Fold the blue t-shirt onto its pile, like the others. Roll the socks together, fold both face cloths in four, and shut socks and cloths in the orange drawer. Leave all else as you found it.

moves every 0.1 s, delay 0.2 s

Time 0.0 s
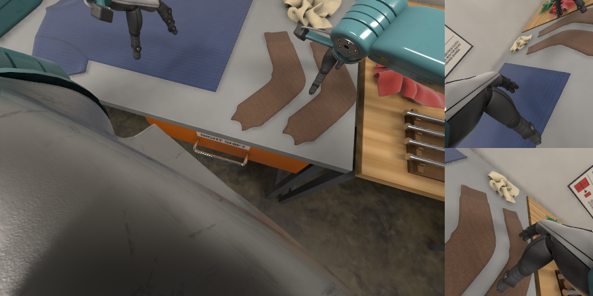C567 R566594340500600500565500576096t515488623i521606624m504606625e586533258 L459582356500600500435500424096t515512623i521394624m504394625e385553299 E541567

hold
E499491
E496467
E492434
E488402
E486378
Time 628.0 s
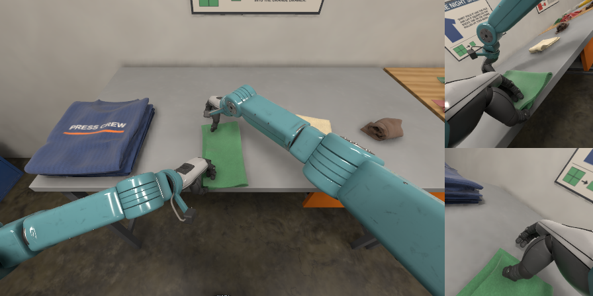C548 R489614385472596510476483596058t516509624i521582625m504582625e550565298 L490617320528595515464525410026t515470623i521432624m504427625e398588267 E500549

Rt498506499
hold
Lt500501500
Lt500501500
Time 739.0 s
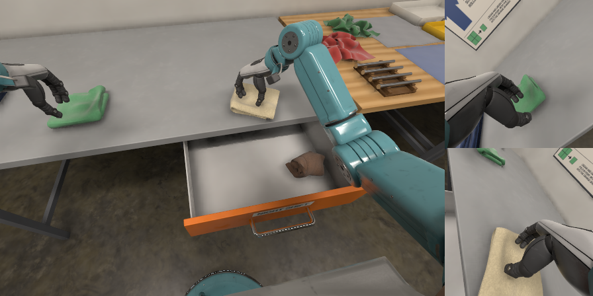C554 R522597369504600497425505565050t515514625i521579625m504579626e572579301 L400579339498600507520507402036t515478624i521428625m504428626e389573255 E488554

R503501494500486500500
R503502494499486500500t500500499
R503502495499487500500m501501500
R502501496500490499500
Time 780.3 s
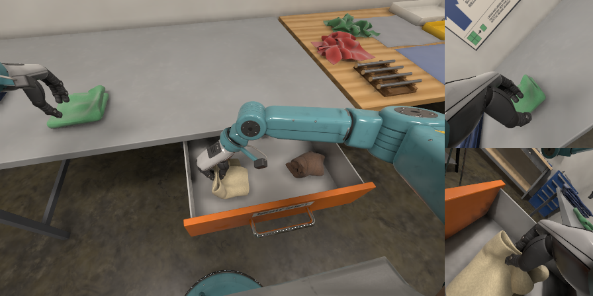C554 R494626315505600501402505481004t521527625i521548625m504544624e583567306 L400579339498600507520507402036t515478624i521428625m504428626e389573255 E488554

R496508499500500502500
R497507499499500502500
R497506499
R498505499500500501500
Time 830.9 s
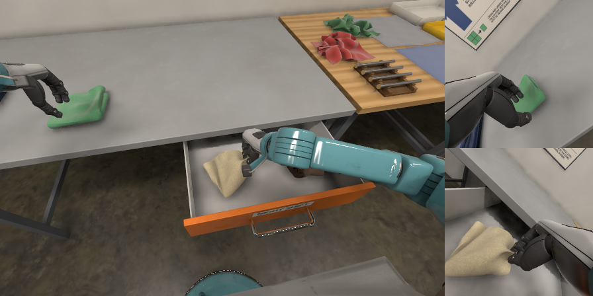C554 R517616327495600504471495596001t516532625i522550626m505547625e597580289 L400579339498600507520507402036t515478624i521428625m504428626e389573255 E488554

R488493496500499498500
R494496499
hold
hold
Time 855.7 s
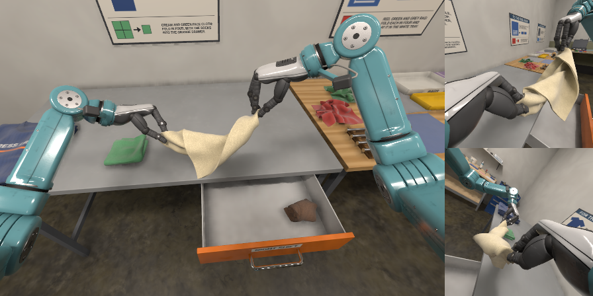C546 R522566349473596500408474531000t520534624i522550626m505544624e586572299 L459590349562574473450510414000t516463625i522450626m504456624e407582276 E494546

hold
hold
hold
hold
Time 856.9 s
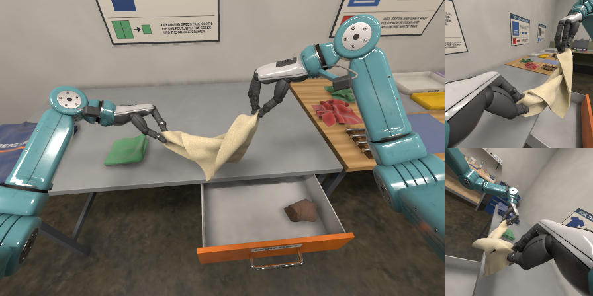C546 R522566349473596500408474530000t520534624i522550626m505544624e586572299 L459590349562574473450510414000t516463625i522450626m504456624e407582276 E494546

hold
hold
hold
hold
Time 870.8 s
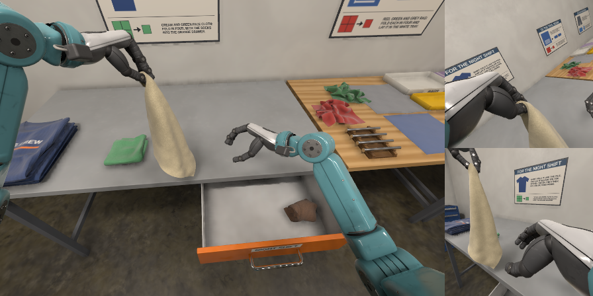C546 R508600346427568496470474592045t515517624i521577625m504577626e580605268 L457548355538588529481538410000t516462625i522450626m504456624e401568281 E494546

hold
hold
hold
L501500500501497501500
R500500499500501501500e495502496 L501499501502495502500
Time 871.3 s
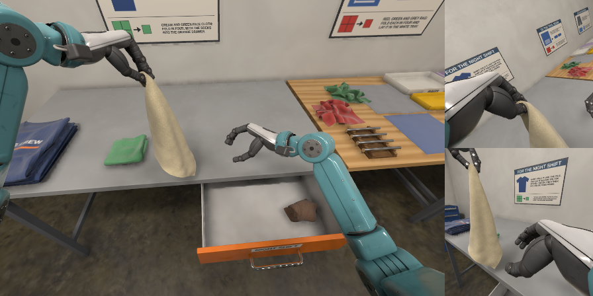C546 R508600346427568496470474592045t515517624i521577625m504577626e580605268 L457548355538588529481538410000t516462625i522450626m504456624e401568281 E494546

R499500498501502501500e495503495 L503499502504492504500
R498500498501502501500e497503495 L504499502506490504500
R498500498500502501500 L504500502506489504500
L504500503506489504500
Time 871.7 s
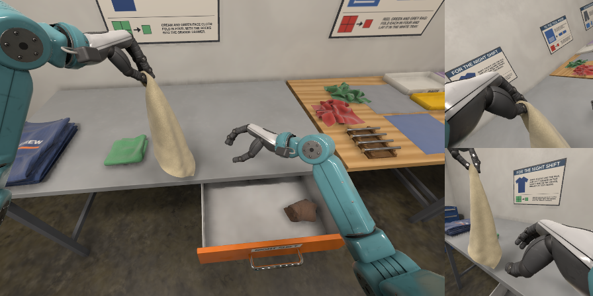C546 R508600346426568497472474592045t515517624i521577625m504577626e578605266 L457548356533588534486540410000t516462625i522450626m504456624e402568281 E494546

R499500498500501501500 L504499503506490504500
R499501498500502502500 L504499503506490504500
R498501498 L504499503506489504500
R498500499501502501500 L504500503506489504500
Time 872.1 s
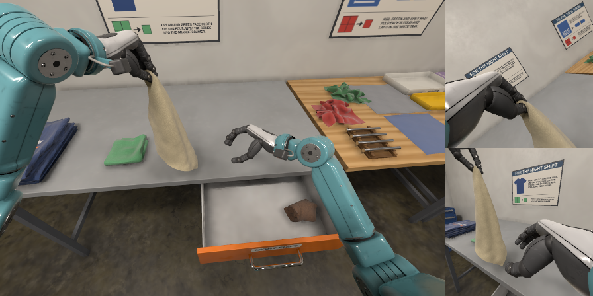C546 R507600346426567499474473593045t515517624i521577625m504577626e578606265 L458548357522586546497548412000t516462625i522449626m504456624e404569282 E494546

R498499499501502501500 L504499503506489504500
R499500498 L504499503506489505500
R499500498500501501500 L505500503506489505500
R499501498500502502500 L504500503506489504500
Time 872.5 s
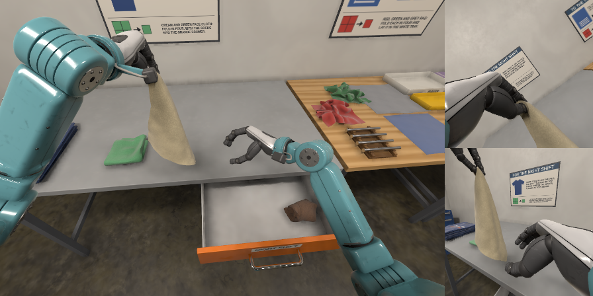C546 R507600345424565501478472593045t515517624i521577625m504577626e576608262 L459548359507582557509556418000t516462625i522449626m504456624e410570285 E494546

R499500499 L504500503506490504500
R498500499500502501500 L504500503506490504500
R498500499501502501500 L505500503506489504500
R499500498501502501500 L504500504506489504500
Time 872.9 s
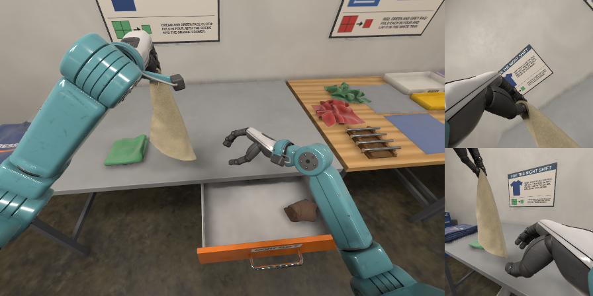C546 R506600344423564503480472594045t515517624i521577625m504577626e576608261 L460547361494577563516563424000t516461625i522449626m504456624e414570287 E494546

R499500498500501501500 L504499504506489504500
R498500498500502502500 L504500504505489504500e513495507
L505500504505489504500
R499500498500502501500 L505500503506489504500
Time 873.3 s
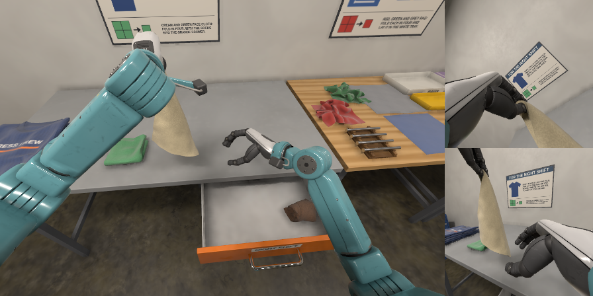C546 R505600344422562505483471594045t515517624i521577625m504577626e574610259 L462547363478570568525571435000t516461625i522449626m504456624e421569290 E494546

R499500498 L505500503506489504500
R498500498501502501500 L504500504506490504500
R498500499501502502500 L504500505506490504500
R498501498e503500497 L504500504506489505500
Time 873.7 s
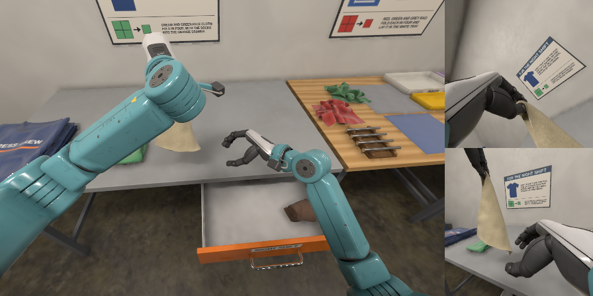C546 R505600343421561508486470594045t515517624i521577625m504577626e573610257 L463546364463563569530578445000t516461624i522449626m504456624e428567292 E494546

R499501498500501501500e507498498 L504500504506489504500
R499500498500502501500e506499498 L504500504506490504500
L503500503505492503500
R499500499500501501500 L502500502503494502500
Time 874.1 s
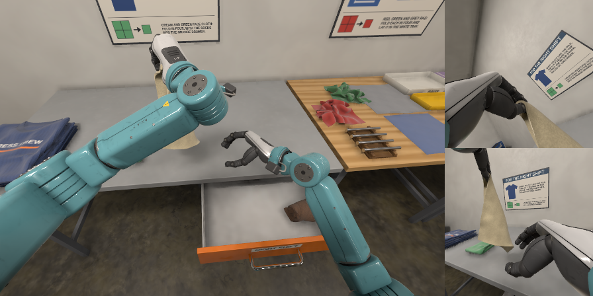C546 R504600342420559510489469595045t515517624i521577625m504577626e574610255 L464546366449554567533584457000t516461624i522449626m504456624e435566294 E494546

hold
hold
L500500500
hold
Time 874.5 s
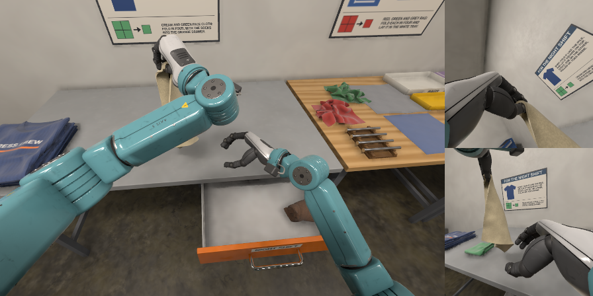C546 R504600342420558511491469595045t515517624i521577625m504577626e574610255 L465546367442550565533587463000t515461624i522449626m504456624e438565294 E494546

hold
hold
hold
hold
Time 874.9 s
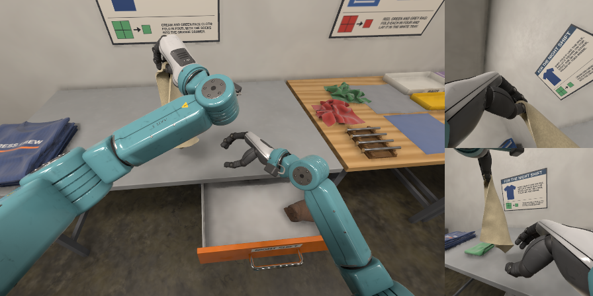C546 R504600342420558511491469595045t515517624i521577625m504577626e574610255 L465546367443550565533587463000t515461624i522449626m504456624e438565294 E494546

hold
hold
hold
hold
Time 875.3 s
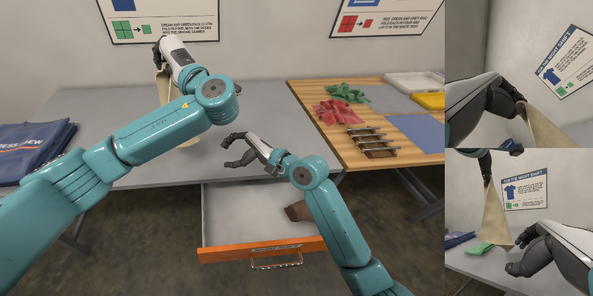C546 R504600342420558511491469595045t515517624i521577625m504577626e574610255 L465546367443550565533587463000t515461624i522449626m504456624e438565294 E494546

hold
hold
hold
hold
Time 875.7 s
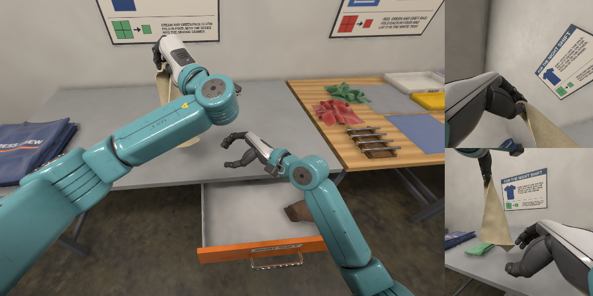C546 R504600342420558511491469595045t515517624i521577625m504577626e574610255 L465546367443550565533587463000t515461624i522449626m504456624e438565294 E494546

hold
hold
hold
hold
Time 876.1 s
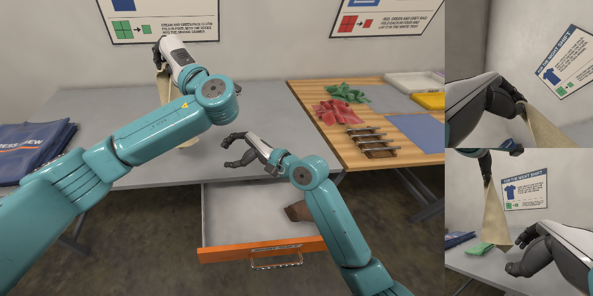C546 R504600342420558511491469595045t515517624i521577625m504577626e574610255 L465546367443550565533587463000t515461624i522449626m504456624e438565294 E494546

hold
hold
hold
hold
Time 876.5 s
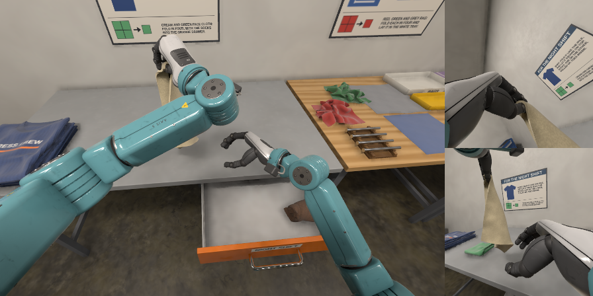C546 R504600342420558511491469595045t515517624i521577625m504577626e574610255 L465546367443550565533587463000t515461624i522449626m504456624e438565294 E494546

hold
hold
hold
hold
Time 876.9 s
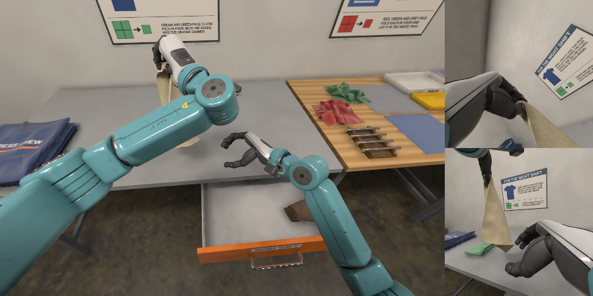C546 R504600342420558511491469595045t515517624i521577625m504577626e574610255 L465546367443550565533587463000t515461624i522449626m504456624e438565294 E494546

hold
hold
hold
hold
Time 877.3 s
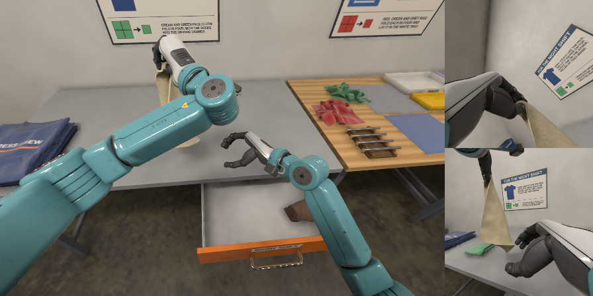C546 R504600342420558511491469595045t515517624i521577625m504577626e574610255 L465546367443550565533587463000t515461624i522449626m504456624e438565294 E494546

R502500501500499500500 L500500500500503500500
R505500503499498500500 L500500499499507500500
R507500504498498500500 L499500498497511499500
R508500505498498500500 L499500497497513499500
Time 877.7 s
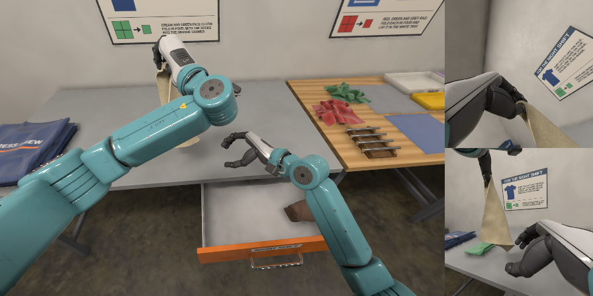C546 R505600343419558510489470595045t515517624i521577625m504577626e576610256 L465546367446550567532586461000t515461624i522449626m504456624e436566294 E494546

R509501505498497500500 L499499496497515499500
R509500505498497500500 L499500496497515499500e474503494
R509500505498497500500 L499500496497515499500
R508500505498497500500 L500499496497515499500
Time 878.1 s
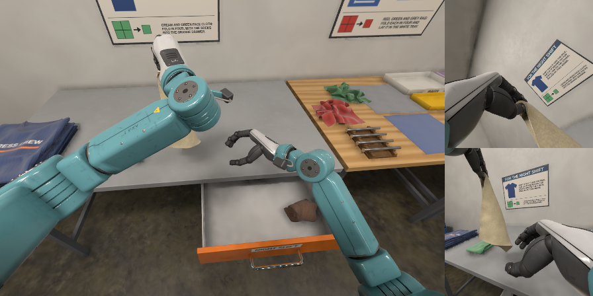C546 R508600344419559505486473595045t515517624i521577625m504577626e580608259 L465546365461555574524584451000t516461624i522449626m504456624e426568292 E494546

R508500505498497500500 L500499496497515499500
R508500505498497499500 L500499497497515499500
R508500505498497499500 L500500496497515499500
R507499505498497500500 L500500496497515498500
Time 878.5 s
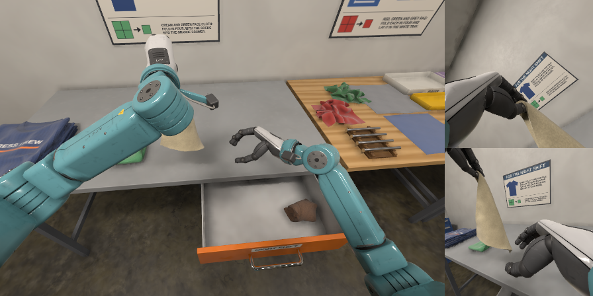C546 R512600346419559499481476595045t515517624i521577625m504577626e583606263 L466546364479558579513581443000t516461624i522449626m504456624e417569288 E494546

R507500505497497500500 L500500496497515498500e476497490
R506500505498497500500 L501500496497515499500
R506500505498497500500 L501499496497515499500
R505500505498497500500 L501500496497515499500
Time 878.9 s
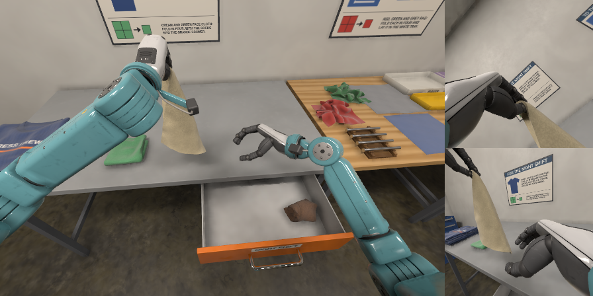C546 R514600348420559494478479595045t515517624i521577625m504577626e585604265 L467546362496561579503579439000t516461624i522449626m504456624e409569285 E494546

R505500505498497500500 L500499496497515499500
R504500504498497500500 L501500496497515499500
R504500504498497500500 L501499496497515498500
R503500505498497500500 L501499496497515499500
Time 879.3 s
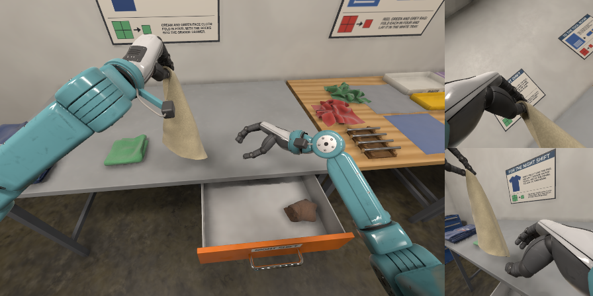C546 R517600350420559489473481595045t515517624i521577625m504577626e586602268 L468546361513565575490576436000t516461624i522449626m504456624e401567281 E494546

R502500505498497500500 L501499496497516499500
R501500504498497500500 L501500497497516499500
R501500504497497500500 L501500497497515499500
R501500504498497500500 L502500496497515499500e485482493
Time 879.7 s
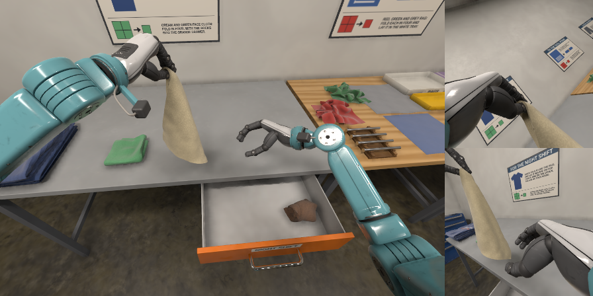C546 R518600352420558483469484594045t515517624i521577625m504577626e586600273 L469546358532568566475573437000t516461624i522449626m504456624e392563276 E494546

R500500504498498500500 L503500495498515499500
R499500504498498500500 L502499495499516500500
R499500504498497500500 L503500495499516501500
R500500504 L503500496499515501500
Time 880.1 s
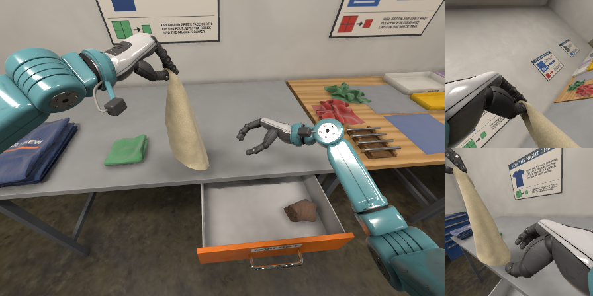C546 R518600353421557478465488593045t515517624i521577625m504577626e585598276 L471546356546570555461572442000t516461624i522450626m504456624e386555273 E494546

R500501504498498499500 L503500496498515500500
R499500504498497500500 L503500495498515500500
R499500504498497500500 L504499495499515500500
R499501504498498500500 L506500495499516500500
